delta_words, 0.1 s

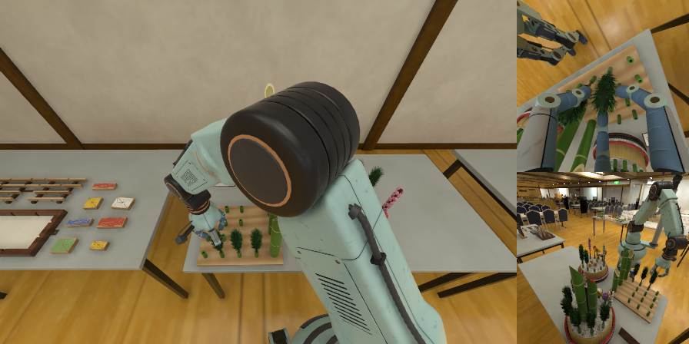R -143 605 282, 12 99 -8, -49 13 86, 43, tips 0 -29 147, 26 15 147, -25 14 147. Base. Camera 817, 0 73 68, 100 0 0

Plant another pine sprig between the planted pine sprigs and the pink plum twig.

R down 5 tipaway 0 close 20t500507500i494497500m506497500
